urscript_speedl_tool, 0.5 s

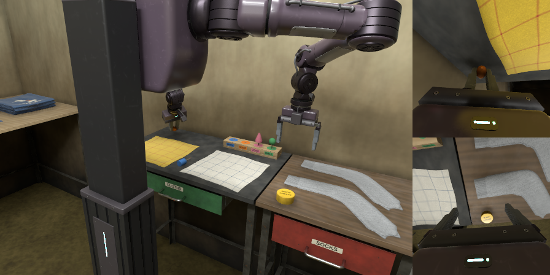R 313 367 926, 0 100 0, 85 0 -53, 110. L -156 476 1385, -9 87 48, -88 15 -44, 20. Base. Camera 1327, 0 36 93, 100 -1 0

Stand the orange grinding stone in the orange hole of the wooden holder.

speedl(in_tool([0.000, 0.000, 0.000, 0.00, 0.00, 0.00]), a=5) # right
rq_move(0) # right
speedl(in_tool([0.093, -0.101, -0.084, 0.03, 0.45, -0.52]), a=5) # left
rq_move(253) # left
set_base([0.000, 0.000, 0.000])
